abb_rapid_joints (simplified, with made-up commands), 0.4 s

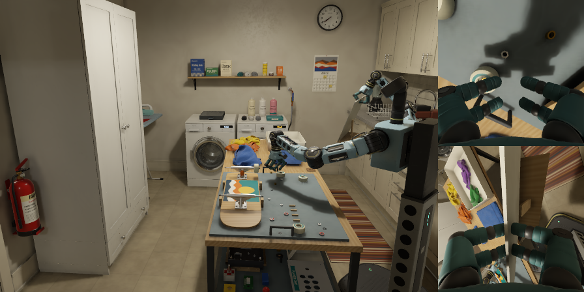R joints 118 67 -70 80 -85 111 -1, 483 -418 410, 42 13 -90, -86 -27 -44, 0, tips 19 -7 107, 19 5 107, -19 6 108, -19 -7 108. L joints 61 36 -42 63 55 -104 -85, 584 337 58, 0 1 -100, 14 99 1, 24, tips 19 20 109, 19 -20 109, -19 -20 109, -19 20 109. Torso joints 690. Base. Camera -633 1809 738, 74 -62 -26, -65 -76 -1
T_ROB_R: MoveAbsJ [117.8,67.2,-69.9,79.9,-85.3,110.8,-0.5], v10, fine, tool0;
T_ROB_R: g_MoveTo 0.0;
T_ROB_R: Set_thumb [18.6,-7.4,107.1];
T_ROB_R: Set_index [18.6,5.5,107.4];
T_ROB_R: Set_middle [-18.6,5.7,107.5];
T_ROB_R: Set_ring [-18.6,-7.0,108.0];
T_ROB_L: MoveAbsJ [61.2,35.8,-41.9,63.2,54.5,-103.8,-84.9], v10, fine, tool0;
T_ROB_L: g_MoveTo 24.0;
T_ROB_L: Set_thumb [18.6,20.0,109.3];
T_ROB_L: Set_index [18.6,-20.2,108.8];
T_ROB_L: Set_middle [-18.6,-19.7,109.0];
T_ROB_L: Set_ring [-18.6,19.9,109.1];
Set_torso [689.5];
Set_base [0.0,0.0,0.0];

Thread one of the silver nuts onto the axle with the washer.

T_ROB_R: MoveAbsJ [117.9,67.2,-69.9,80.0,-85.3,110.8,-0.4], v10, fine, tool0;
T_ROB_R: Set_thumb [18.6,1.7,98.2];
T_ROB_R: Set_index [18.6,-7.4,96.6];
T_ROB_R: Set_middle [-18.6,-8.3,96.6];
T_ROB_R: Set_ring [-18.6,9.1,90.0];
T_ROB_L: MoveAbsJ [58.4,36.3,-37.5,65.1,51.9,-105.1,-58.6], v50, fine, tool0;
T_ROB_L: g_MoveTo 24.2;
T_ROB_L: Set_thumb [18.6,20.8,109.1];
T_ROB_L: Set_index [18.6,-20.4,108.9];
T_ROB_L: Set_middle [-18.6,-20.3,108.7];
T_ROB_L: Set_ring [-18.6,20.5,108.8];
Set_base [0.0,0.1,0.0];
